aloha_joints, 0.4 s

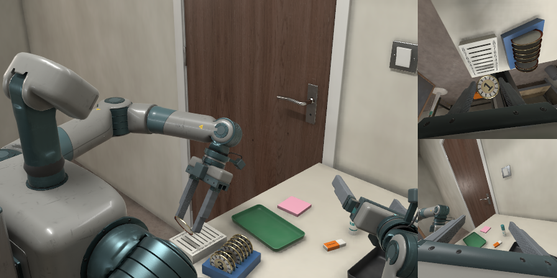R joints 24 34 26 125 -97 80 9, 589 -336 287, 74 66 -14, 56 -72 -41, 128. L joints 87 24 -89 98 -61 101 68, 458 80 96, -55 5 -83, -15 -99 4, 67. Torso joints 619. Camera -277 -691 830, 66 62 -42, 68 -74 -2
[1.520, 0.420, -1.555, 1.718, -1.063, 1.766, 1.194, 0.52, 0.415, 0.588, 0.456, 2.181, -1.685, 1.391, 0.160, 1.00, 0.619]

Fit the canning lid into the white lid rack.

[1.486, 0.396, -1.638, 1.627, -0.991, 1.770, 1.184, 0.48, 0.414, 0.588, 0.458, 2.181, -1.684, 1.391, 0.160, 1.00, 0.620]
